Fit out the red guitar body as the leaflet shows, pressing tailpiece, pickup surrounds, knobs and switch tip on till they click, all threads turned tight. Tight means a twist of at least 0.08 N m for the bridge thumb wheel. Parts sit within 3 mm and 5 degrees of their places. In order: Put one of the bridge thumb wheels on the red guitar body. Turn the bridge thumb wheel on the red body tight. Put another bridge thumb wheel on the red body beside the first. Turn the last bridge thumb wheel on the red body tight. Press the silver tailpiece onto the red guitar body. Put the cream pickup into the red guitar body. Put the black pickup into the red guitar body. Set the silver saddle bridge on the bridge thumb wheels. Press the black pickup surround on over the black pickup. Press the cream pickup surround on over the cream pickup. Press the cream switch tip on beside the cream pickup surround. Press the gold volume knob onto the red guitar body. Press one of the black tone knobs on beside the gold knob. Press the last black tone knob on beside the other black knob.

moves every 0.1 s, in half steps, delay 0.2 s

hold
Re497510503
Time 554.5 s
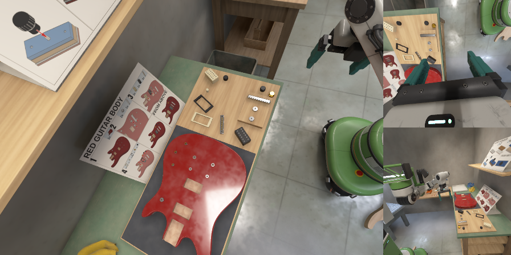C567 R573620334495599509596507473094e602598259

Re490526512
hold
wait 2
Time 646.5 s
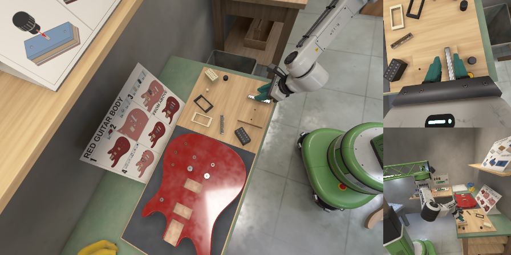C567 R539688356445580524541501591031e619595393

R502520501500498500500e514526496
R501540502e530554492
R499544502e535566488
R500534500502500501469e534562485
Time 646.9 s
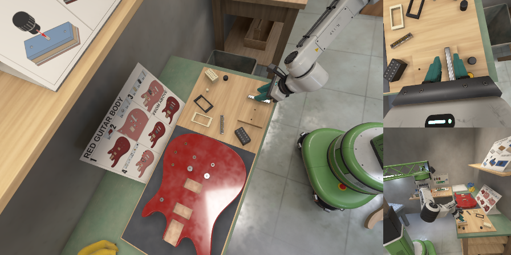C567 R539689356445580524541501591031e620597393

R501518498e522538490
R502506501
hold
hold
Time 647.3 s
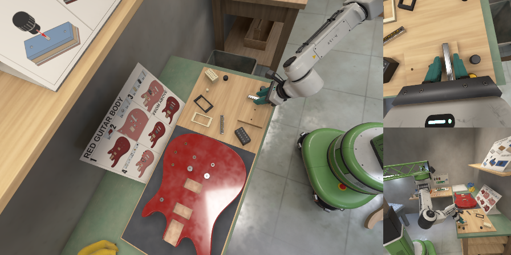C567 R539697356445580524541500591031e626609390

hold
hold
hold
hold
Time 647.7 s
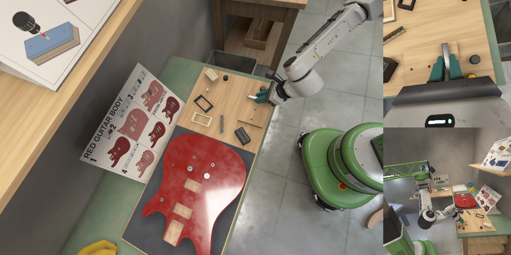C567 R539697356445580525541500591017e627609390

hold
R500476500
R498450499
R495424494e492440514
R489410486e479434513
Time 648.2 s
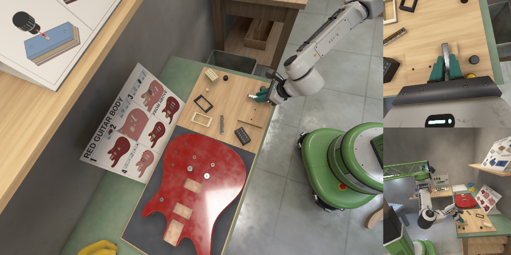C567 R539694357445580525541500591017e627608390

R467418463
R442440437
R426468419
R422486414e366548481
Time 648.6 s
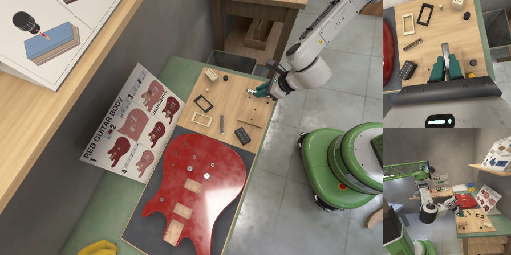C567 R534677351445580524541500591017e622597393

R420496411e361546469
R419496409e365544457
R418496411e373538449
R420496411e380530441
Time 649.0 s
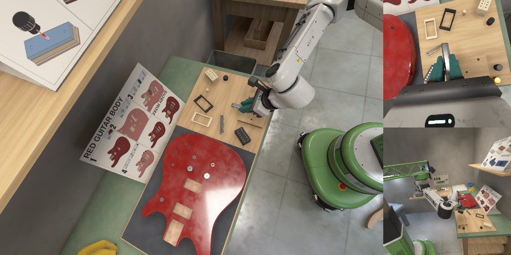C567 R517674333445580525541500591017e595606389

R420496411
R421494409
R421494409
R420494411
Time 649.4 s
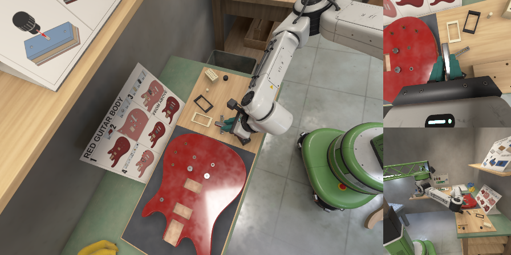C567 R500673314445580525541500591017e569613377

R420498413
R423504416
R442528437
R466554461
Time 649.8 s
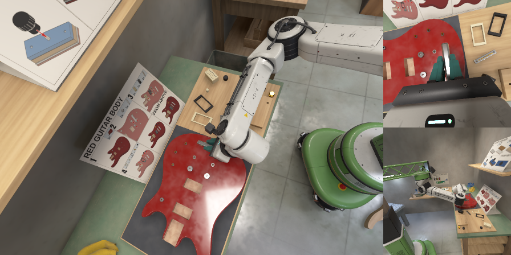C567 R483673295445580525541499591017e549616359

R486556483
R495542496
R499522502
hold
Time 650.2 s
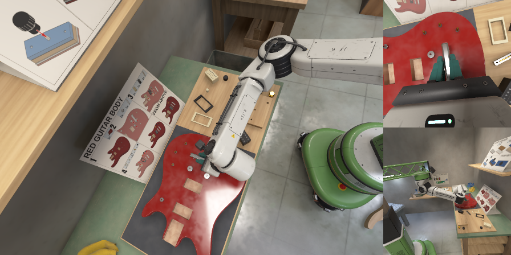C567 R476683288445580525541500591017e543621348

hold
R502500501
hold
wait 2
R500502500
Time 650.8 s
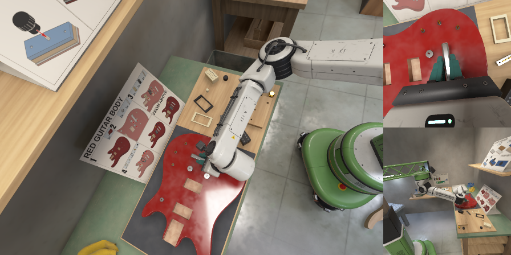C567 R476685288445580525541500591017e543623348

R502506501
R502508501
R502508501
R500510500
R500510500
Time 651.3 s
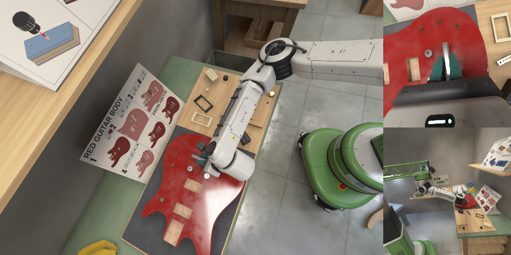C567 R476686288445580525541500591017e543623348

R500508500
R500508500
R500506500
hold
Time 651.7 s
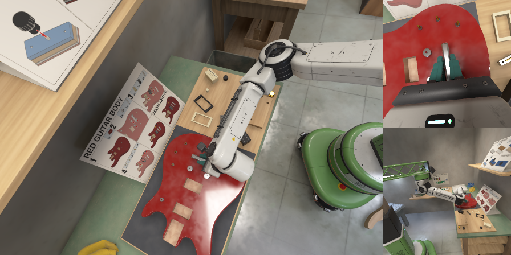C567 R476689288445580525541500591017e544624347

hold
R500506500
R500514500
R502518501
R502522501499500498500
hold
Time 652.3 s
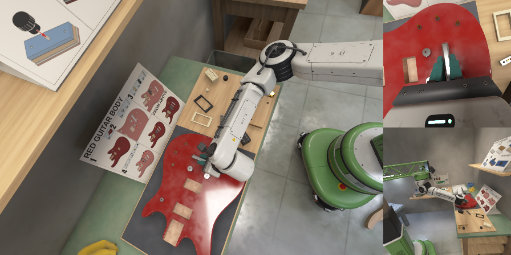C567 R476689288444579525541500591017e544625347

R500520500
R500510500
R500502500
R500500500
hold
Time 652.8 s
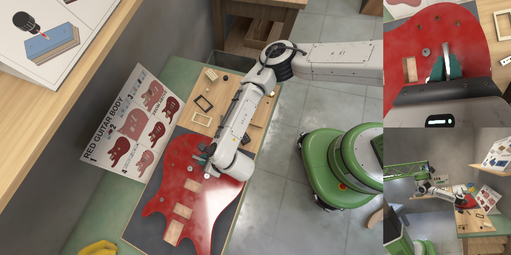C567 R476689288444579525541500591017e544625347

hold
R500500500499500498510
hold
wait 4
R500500500500500500500
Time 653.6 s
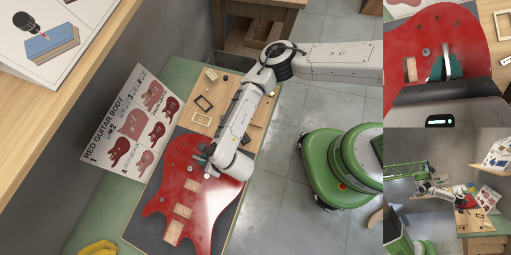C567 R476690288445580524541500591024e544625347

hold
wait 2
R502474501
R501448502500502500525
R502424521500504500500e495456524
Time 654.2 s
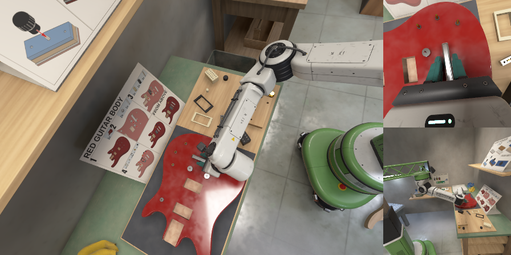C567 R476690288445580524541500591027e544625347

R505422545502506501500
R506446583501512502500
R510482612501516502500
R514502627501518502500
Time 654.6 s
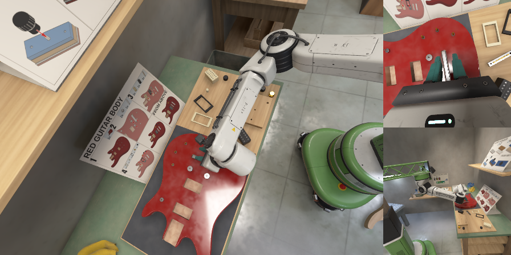C567 R477676293445580526543500590027e544617352

R513504629503518503500
R513504629504520501500
R513504629504520501500
R514504627501520502500
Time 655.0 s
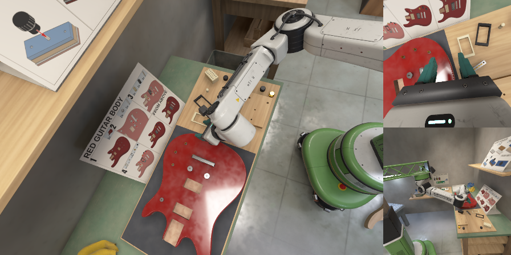C567 R479674318447578533554500584052e556615367

R516504628501518502500
R513504629503518503500
R513504629503520503500e555486533
R514502627503520503500
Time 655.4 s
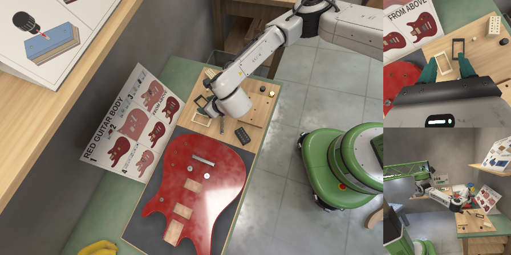C567 R482675345452577542565500576052e570614377

R516502628503518503500
R516506628501518502500
R515508624501518502500
R511526603501516502500
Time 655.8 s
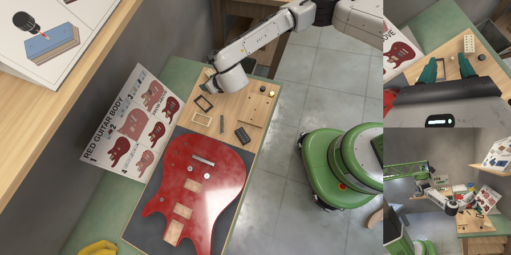C567 R485676372457575550575500566052e581612383

R509546576501512502500
R506552542502506501500
R502542515
R499524502
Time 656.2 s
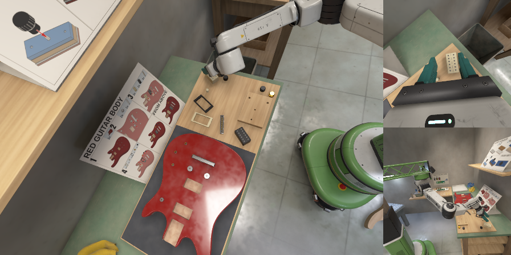C567 R488682395462574555582500557052e587614385

R500508500
R501502498
hold
hold
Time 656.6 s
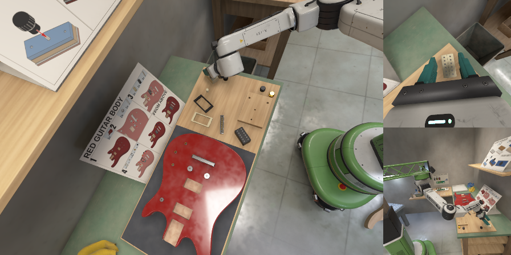C567 R488688397462574556583500556052e587617384

hold
hold
R500518500
R501538498
R501544498
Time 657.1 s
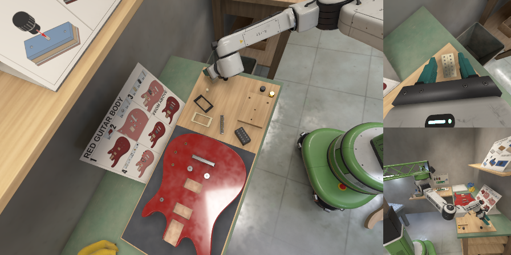C567 R488688397462574556583500556052e587617384

R500534500500500500460
R500518500500500500460
R500506500500500500460
R500500500499500502460
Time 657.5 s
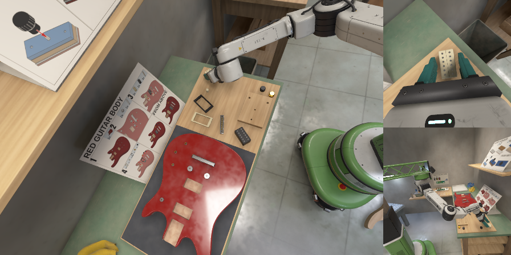C567 R488696396462574556583500556052e586622382

R500500500500500500460
R500500500500500500500
hold
hold
